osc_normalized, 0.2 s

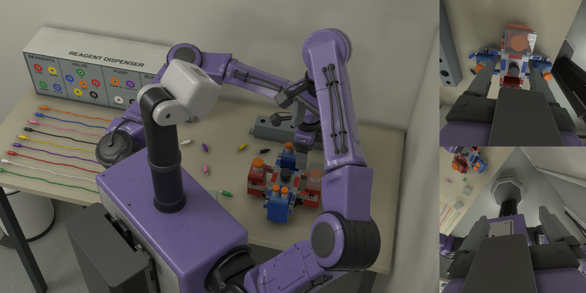R 333 -132 560, 0 0 -100, 0 -100 0, 94. L 530 61 197, 1 0 -100, -85 -53 -1, 69. Base. Camera -333 -680 1414, 42 55 -72, 78 -63 -2

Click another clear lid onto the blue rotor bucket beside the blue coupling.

[0.000, 0.000, 0.000, 0.000, 0.000, 0.000, -1.00, -0.118, 0.268, -0.042, -0.002, 0.009, -0.113, -0.47, 0.000, 0.000, 0.000]
